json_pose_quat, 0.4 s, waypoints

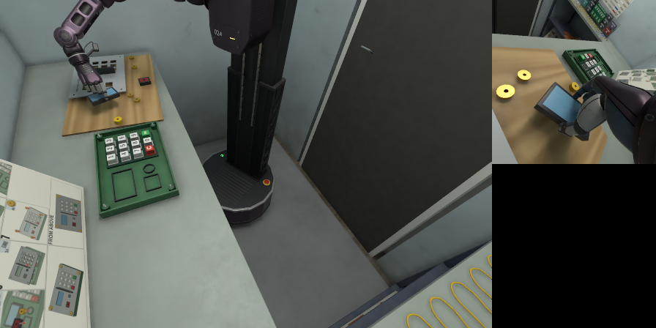R 434 -366 927, 0 0 -100, 19 98 0, 33, tips 13 8 104, 13 70 105, 6 37 57, -8 34 51, -17 33 47. Base. Camera 784 522 1501, -55 -33 -77, -58 81 7
{"arm": {"position": [0.434, -0.366, 0.927], "rotation": [0.001, 0.096, 0.995, 0.000], "gripper": 0.033, "thumb": [0.013, 0.008, 0.104], "index": [0.013, 0.070, 0.105], "middle": [0.006, 0.037, 0.057], "ring": [-0.008, 0.034, 0.051], "little": [-0.017, 0.033, 0.047]}, "base": [0.000, 0.000, 0.000]}

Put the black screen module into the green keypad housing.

{"arm": {"position": [0.476, -0.286, 0.954], "rotation": [-0.004, 0.297, 0.955, -0.004], "gripper": 0.018, "thumb": [0.014, 0.026, 0.102], "index": [0.014, 0.052, 0.103], "middle": [0.006, 0.037, 0.054], "ring": [-0.008, 0.034, 0.048], "little": [-0.017, 0.033, 0.044]}}
